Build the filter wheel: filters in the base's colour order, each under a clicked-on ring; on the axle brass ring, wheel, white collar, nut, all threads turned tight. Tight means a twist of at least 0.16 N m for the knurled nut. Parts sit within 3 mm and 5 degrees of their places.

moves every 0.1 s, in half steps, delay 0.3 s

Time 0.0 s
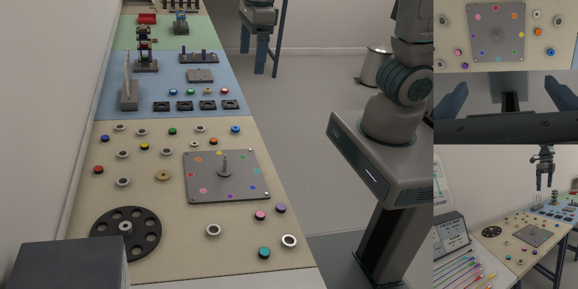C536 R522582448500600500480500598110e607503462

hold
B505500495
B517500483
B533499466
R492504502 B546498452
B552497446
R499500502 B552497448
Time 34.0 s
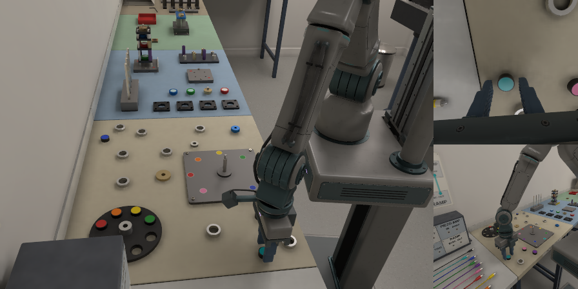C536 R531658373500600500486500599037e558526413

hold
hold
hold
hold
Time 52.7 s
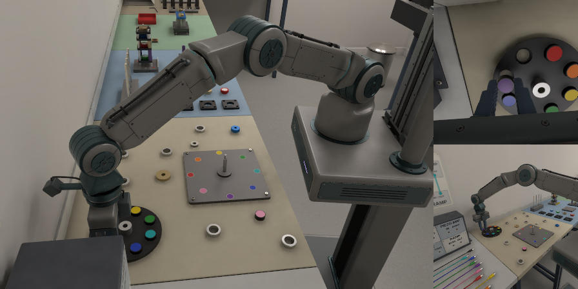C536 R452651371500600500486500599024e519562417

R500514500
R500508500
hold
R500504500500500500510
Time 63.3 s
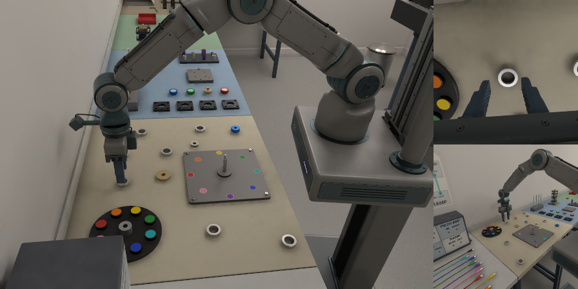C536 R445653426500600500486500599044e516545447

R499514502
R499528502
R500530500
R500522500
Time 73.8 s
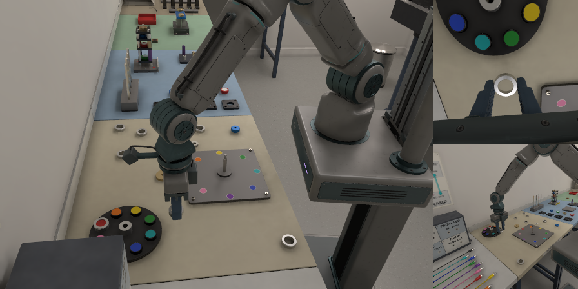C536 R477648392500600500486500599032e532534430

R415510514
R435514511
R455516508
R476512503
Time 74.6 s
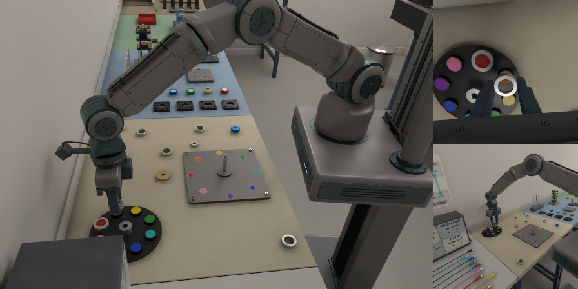C536 R448652397500600500486500599032e517551432

hold
R500508500
R499516502
R499522502
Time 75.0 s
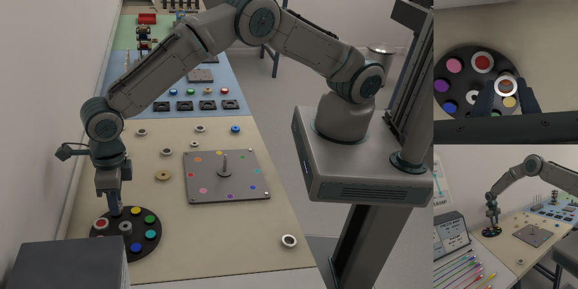C536 R448652397500600500486500599032e517551431

R500520500
R500512500
R500504500500500500510
R500502500500500500505
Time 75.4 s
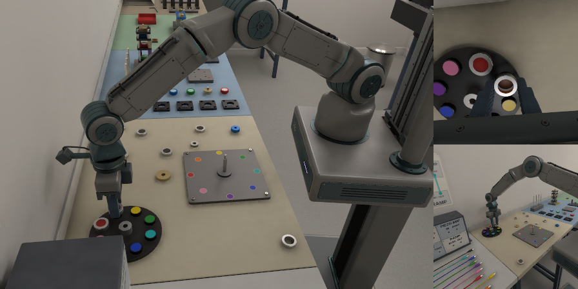C536 R447655397500600500486500599032e516553431

hold
hold
hold
hold
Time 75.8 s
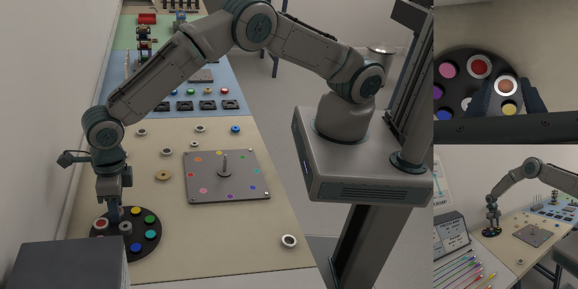C536 R447657397500600500486500599037e516554431

R500486500
R500474500
R500480500
R500494500500500500481
R500504500
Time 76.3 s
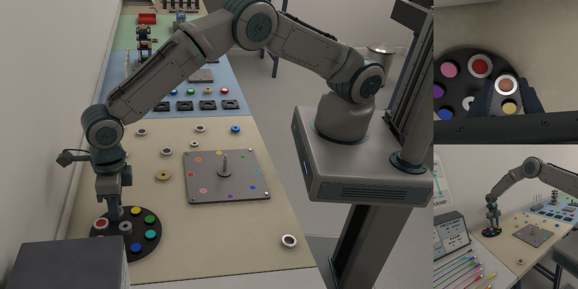C536 R447655397500600500486500599037e516554431

R500506500
R500508500
R500512500
R500518500
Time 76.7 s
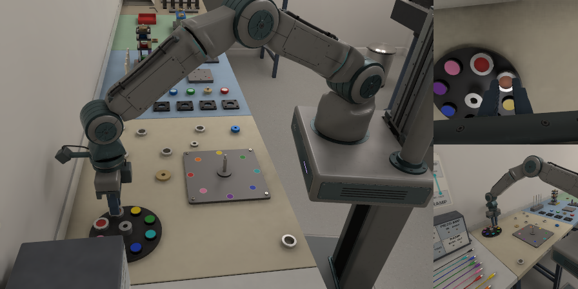C536 R447654397500600500486500599018e517552431

R500522502
R500532502
R500542502
hold
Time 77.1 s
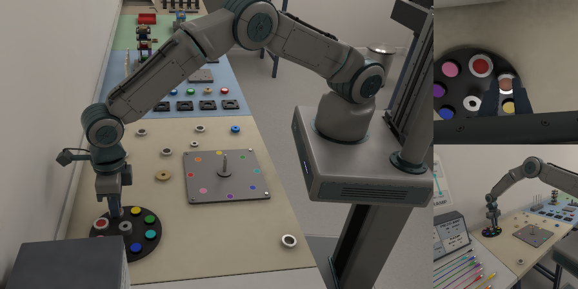C536 R447655397500600500486500599018e516554431

R500542500
hold
hold
R500520500
R499498504
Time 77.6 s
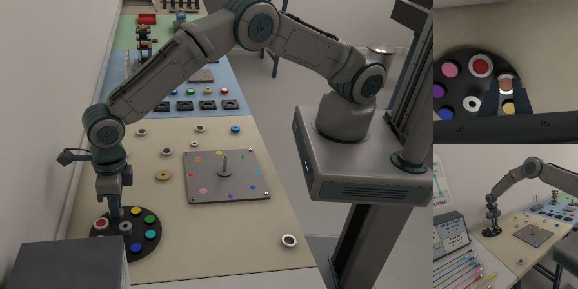C536 R447656397499600500486500599018e516554431

R496466526
R492434553
R490440580
R486470598500500500526
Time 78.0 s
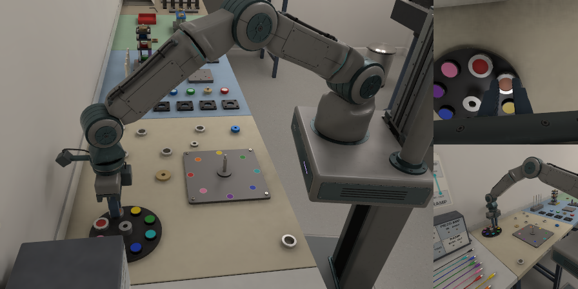C536 R447655398500600501486499599018e516554431

R484492606
R485500610
R485508610
R482514607
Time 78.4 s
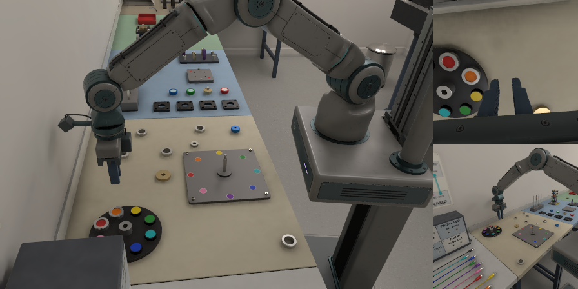C536 R444645416500600500486500599018e518545440

R483522603
R485526596
R489526576
R492524555
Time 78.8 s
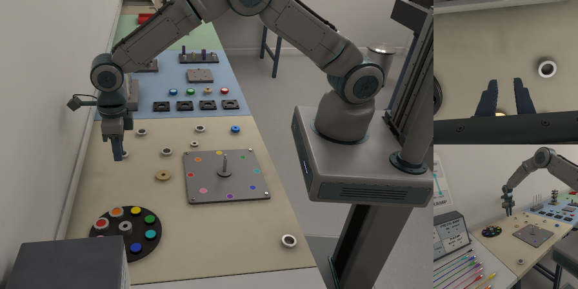C536 R441647440500600500486500599039e516543453

R497518530
R498510511
hold
hold
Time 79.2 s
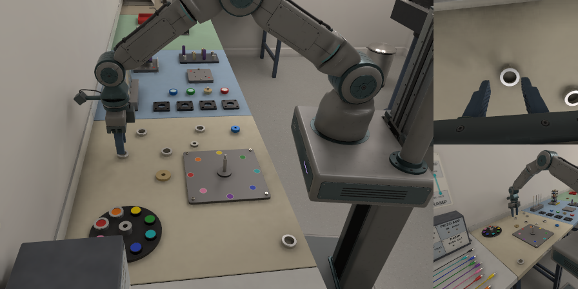C536 R439653455500600500486500599044e513546462

R499500502
hold
R500504502
R502516500
R500528500
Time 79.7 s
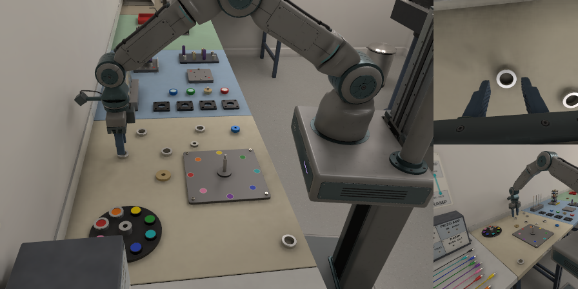C536 R439653456500600500486500599044e512547462

R500530500
R500522500
hold
R500504500
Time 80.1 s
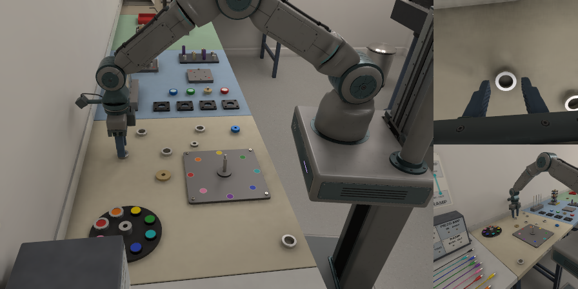C536 R439656456500600500486500599044e511548462

R500500500498500500460
R500500500498500500460
R500500502500500500469
hold
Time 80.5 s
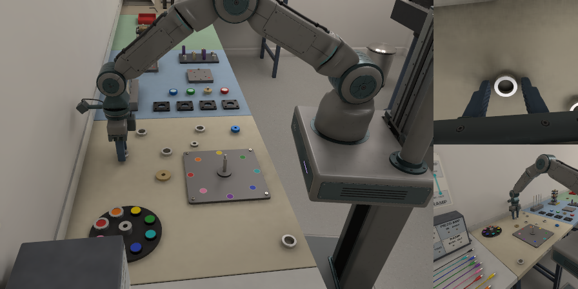C536 R439659456500600500486500599043e510550462

hold
hold
R503486493
R508472480
R517470451
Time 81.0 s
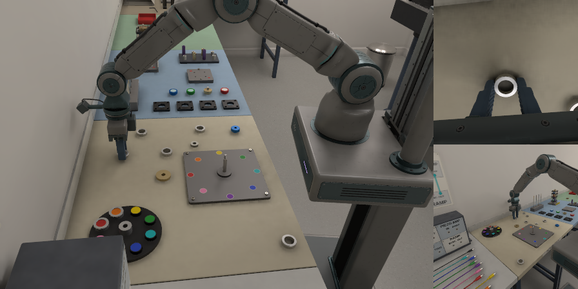C536 R439659456500600500486500599031e510550462

R525474424
R532480408
R533482404
R533486404
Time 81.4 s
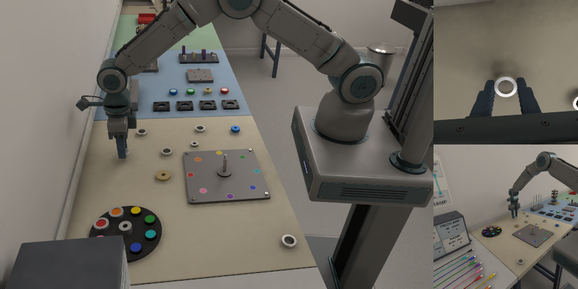C536 R441654449500600500486500599031e514545457

R532488406
R534494408
R534496406
R531498411
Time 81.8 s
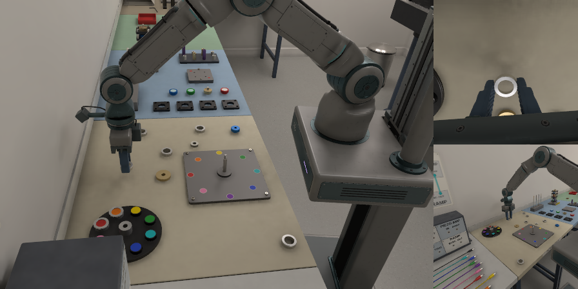C536 R447651430500600500486500599031e517542449

R528500417
R522506435
R516510455
R509510477
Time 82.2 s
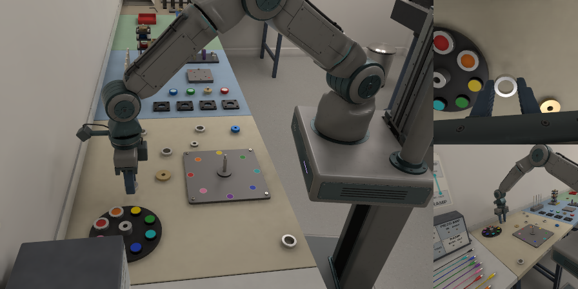C536 R455650408500600500486500599031e522542436

R503506493
R500502500
hold
R500500500
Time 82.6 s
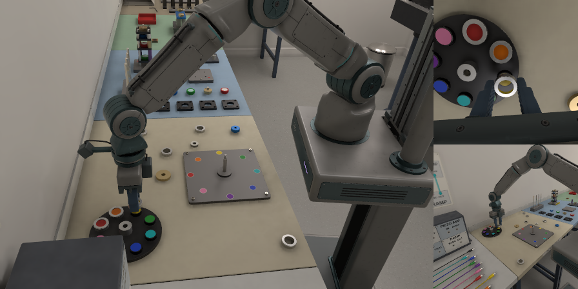C536 R458652399500600500486500599031e522543432

hold
R500502500
R500508500
R500516500
R499520502
R500520502
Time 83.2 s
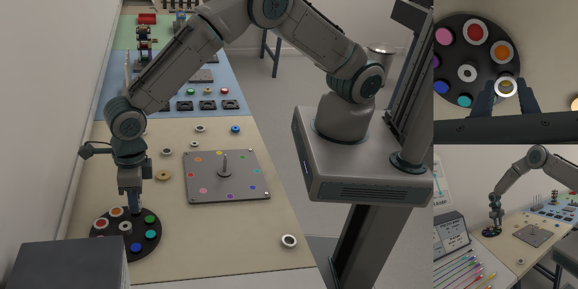C536 R458653399500600500486500599031e522543432

R500514500
R500508500500500500510
R500500500500500500504
hold
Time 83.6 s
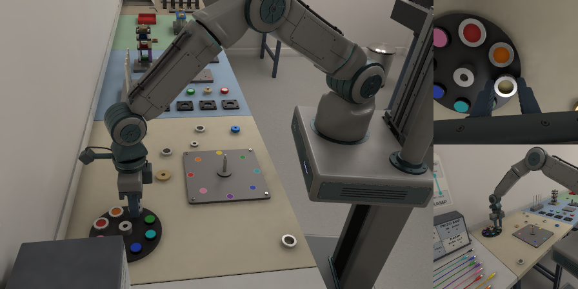C536 R458656399500600500486500599031e521545432

hold
hold
hold
hold
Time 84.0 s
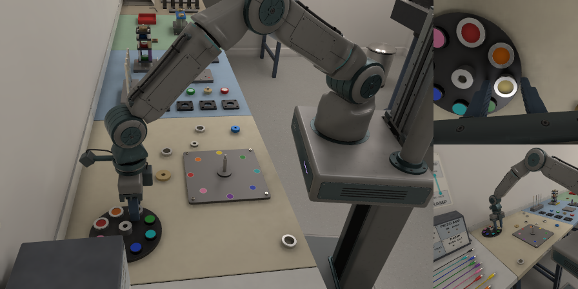C536 R458657399500600500486500599041e521546432

hold
R500486500
R500474500
R502480501
R502494501500500500483
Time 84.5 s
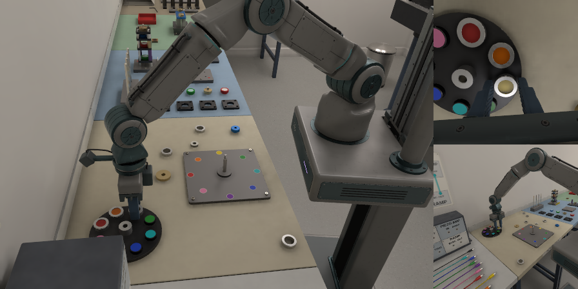C536 R458657399500600500486500599035e521546432

R500502500
R500506500
R500508500
R500512500
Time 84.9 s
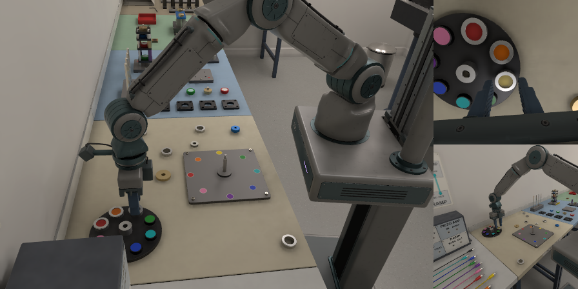C536 R458653399500600500486500599018e522544432

R500518500
R500524500
R500532500
R500542502
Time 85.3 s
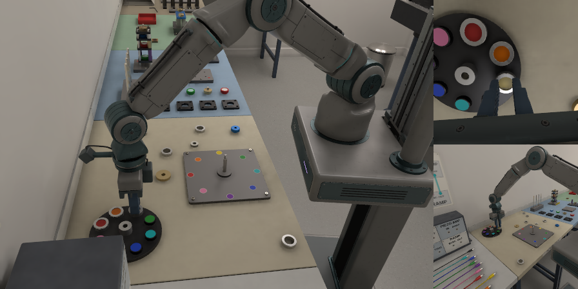C536 R458655399500600500486500599018e521544432

R500544502
hold
hold
R500520500
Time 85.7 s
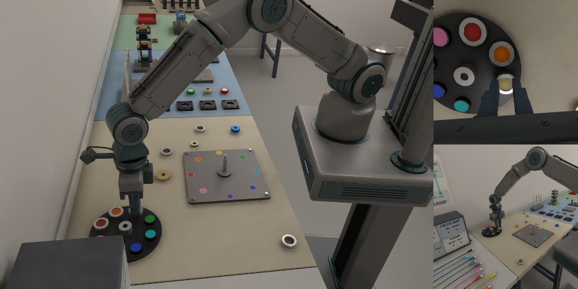C536 R458656399499600500486500599018e521545432

R501498506
R505472532
R511446565
R517452589
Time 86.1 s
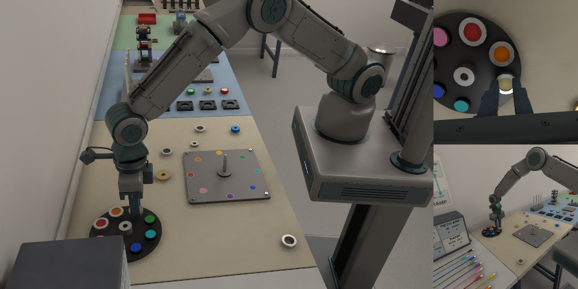C536 R458655399500600500486500599018e522545432

R518476603500500500526
R519492608
R520498610
R522504610
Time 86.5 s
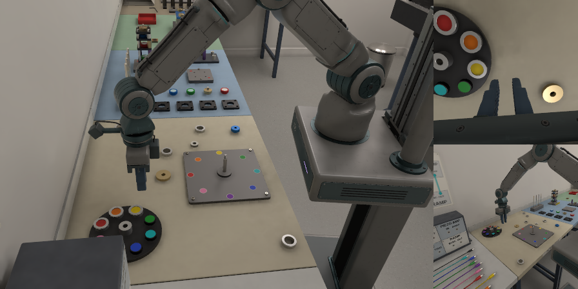C536 R461647417500600500486500599036e526534443

R519510608
R519514607
R519518600
R515520581
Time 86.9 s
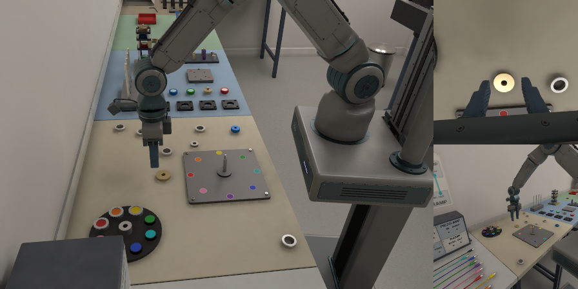C536 R465647438500600500486500599044e528529452

R509520557
R505516530
R503510512
hold
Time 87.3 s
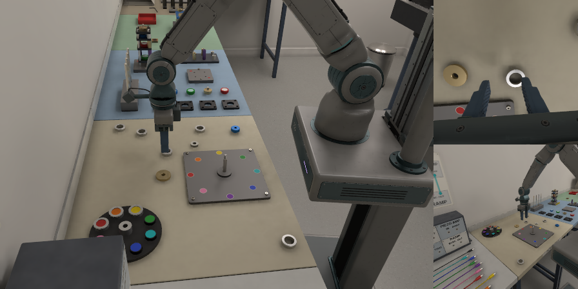C536 R469651458500600500486500599044e528527463

R500502502
hold
hold
R500516500
R500530500
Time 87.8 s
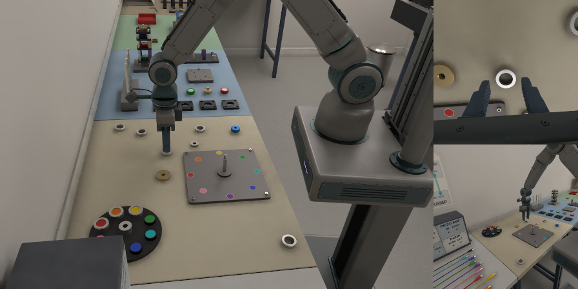C536 R470653461500600500486500599044e527528465

R500530500
R500520500
R500510500
hold
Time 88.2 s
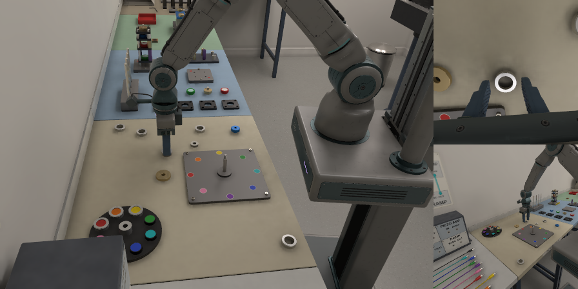C536 R470657461500600500486500599044e525530465

hold
R500500500500500500460
R500500500500500500460
R500500500500500500460
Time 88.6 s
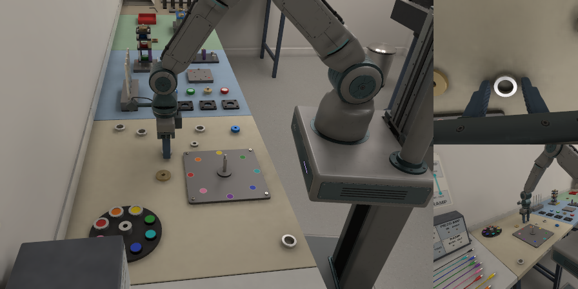C536 R469659461500600500486500599044e524531465

hold
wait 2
R500486490
R500472473
R499468441
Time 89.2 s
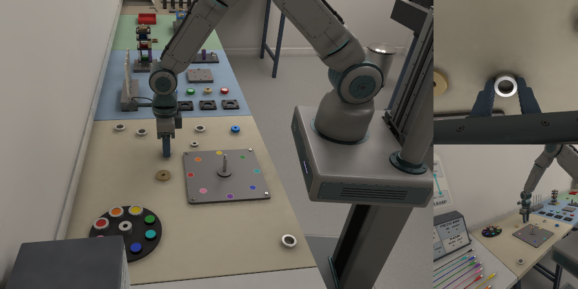C536 R469659461500600500486500599031e524531465

R498474410
R497480392
R497484390
R497488390
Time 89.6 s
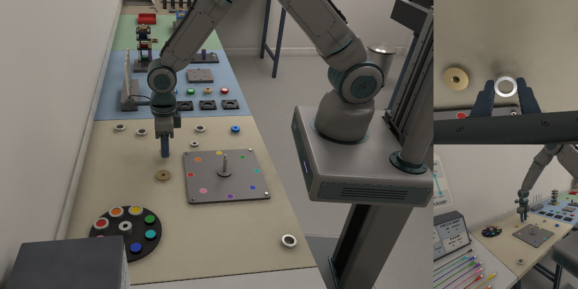C536 R469654452500600500486500599031e526529461

R497490392
R497492392
R497494392
R496498394
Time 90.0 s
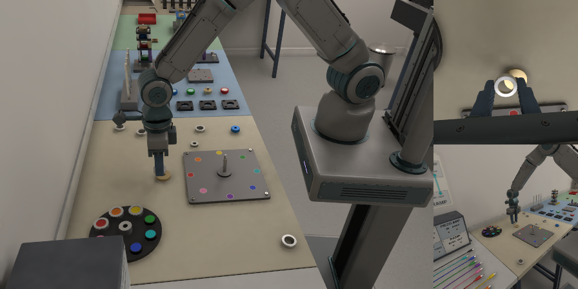C536 R468650424500600500486500599031e528530445

R497502400
R498506420
R499510443
R499510467
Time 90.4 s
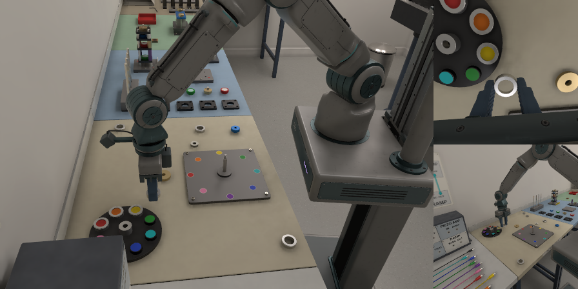C536 R467650404500600500486500599031e528534436

R499506488
R500502498
hold
hold
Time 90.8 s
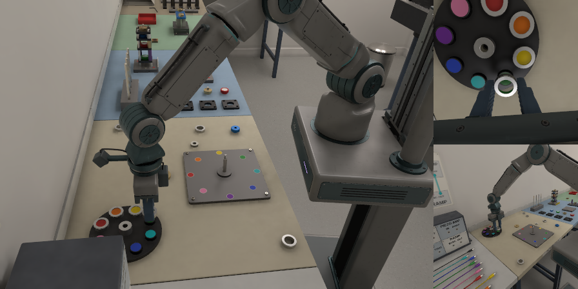C536 R467652393500600500486500599031e527539429

R500510502
R500518502
R498522500
R498520500
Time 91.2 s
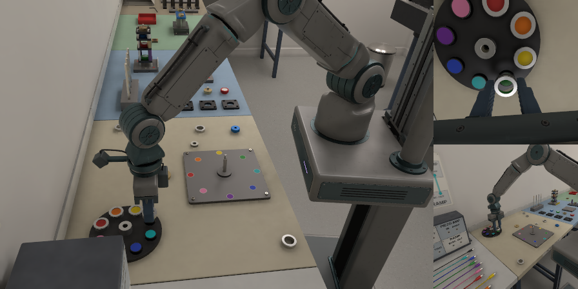C536 R467653393500600500486500599031e527540428

R500512500
R500504502500500500510
R500502500500500500504
hold
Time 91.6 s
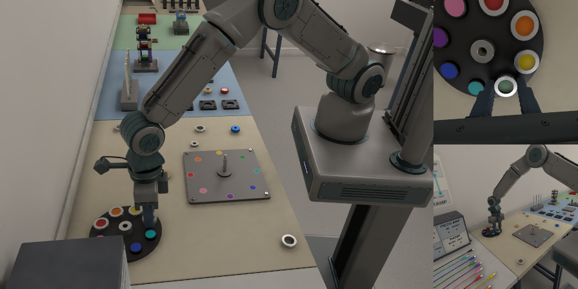C536 R467657393500600500486500599031e526542428

R500500500
hold
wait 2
R502486500
R502474500
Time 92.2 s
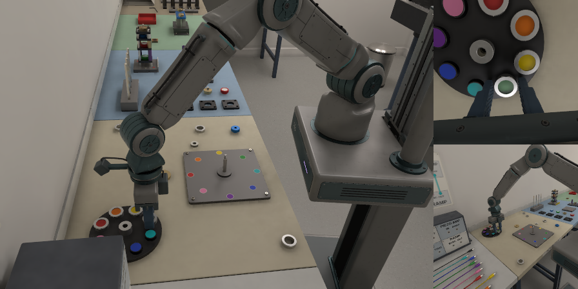C536 R467657393500600500486500599035e525542428

R500480502
R500494500500500500483
R500502500
R500504500
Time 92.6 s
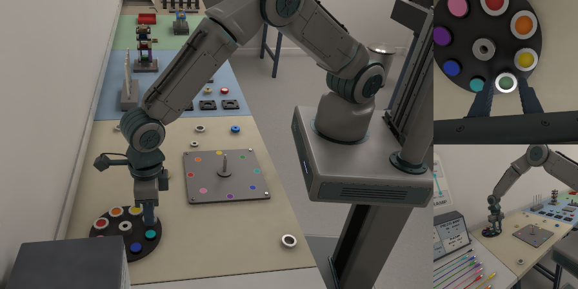C536 R467653393500600500486500599035e527540428

R500508502
R500512500
R500518500
R500522500
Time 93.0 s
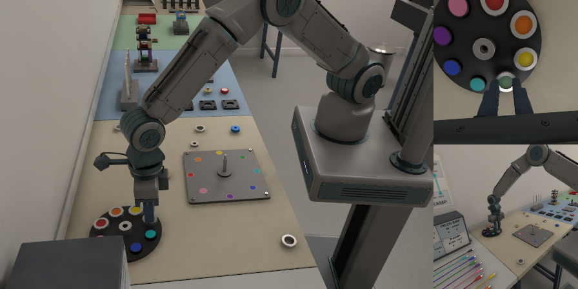C536 R467654393500600500486500599018e527540428

R500532500
R500542500
R500542500
hold
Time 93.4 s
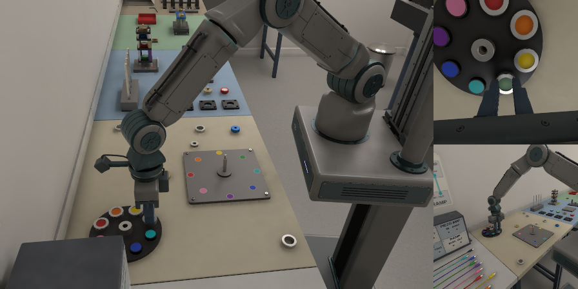C536 R467656393499600500486500599019e526541428

hold
R500522500
R502500500500496498500
R518464498500492498500
R542430494500490500500
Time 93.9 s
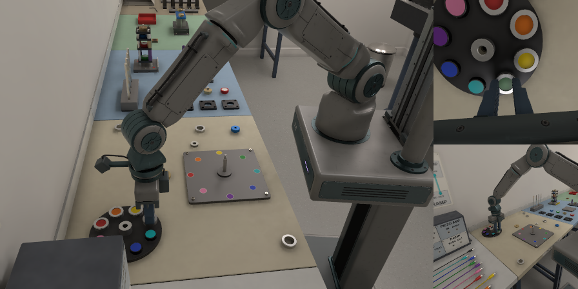C536 R467656393499600500486500599019e526542428

R571430490500488502500
R593456486500488500526
R603480484500488498500
R607490485500490500500
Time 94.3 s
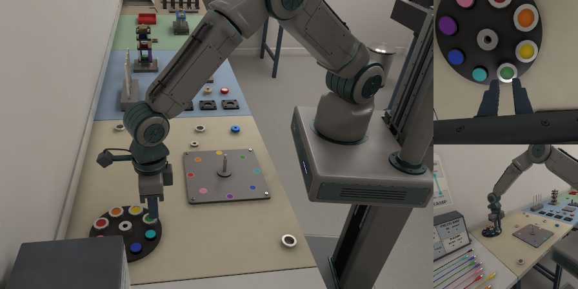C536 R471648392500600500481500598018e530536430

R608500487500490500500
R608506487500488500500
R606510486500488498500
R606514486501490498500
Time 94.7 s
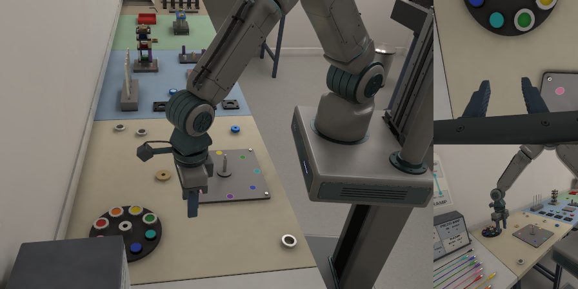C536 R496642388499600500472500596044e546522430

R606518486502490500500
R604522486500488500500
R600524487500488500500
R594526488500488500500
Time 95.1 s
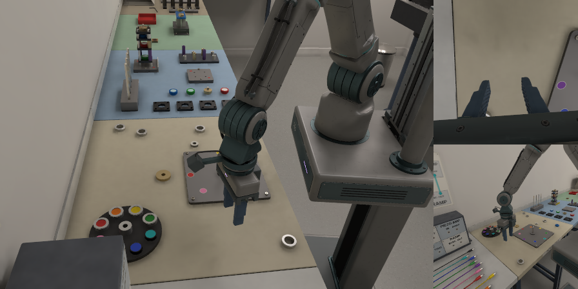C536 R516644386500600500465500594044e554518429

R575526489500488498500
R552524494500490498500
R528518498500492500500
R512510497
